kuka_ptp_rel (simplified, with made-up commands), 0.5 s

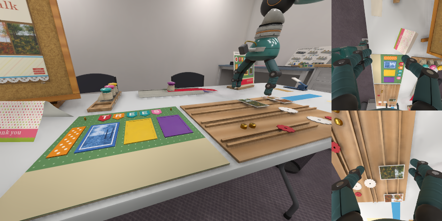R joints 98 96 -76 99 100 -80 26, 495 -418 846, 0 1 -100, 100 1 0, 103, tips 0 -60 146, 12 60 147, -12 59 147. L joints 154 97 -99 118 -60 100 52, 399 294 1045, 1 0 -100, 100 0 1, 67, tips 0 43 146, 12 -41 146, -12 -41 146. Torso joints 373. Base. Head -14 24. Camera 183 -23 929, 89 -23 -41, -25 -97 0

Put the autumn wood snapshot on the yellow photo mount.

R: PTP_REL {A1 -5.72, A2 -0.83, A3 1.32, A4 -26.72, A5 3.56, A6 -1.18, A7 -26.93}
R: GRIP(103.2)
L: GRIP(67.5)
